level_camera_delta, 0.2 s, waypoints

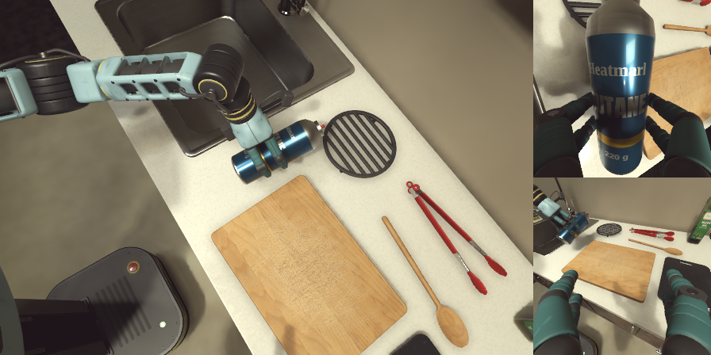R 71 549 -160, 45 48 75, 85 3 -53, 112, tips 19 -66 131, 19 66 131, -19 66 131, -19 -66 131. L 58 638 287, 43 88 -21, 27 -34 -90, 58, tips 19 35 130, 19 -39 131, -19 -39 131, -19 35 131. Camera 744, 8 93 35, 100 -8 0

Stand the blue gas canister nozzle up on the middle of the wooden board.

R500500500500500500500 L512478465503509476485t500465488i500554475m500554475r500448474
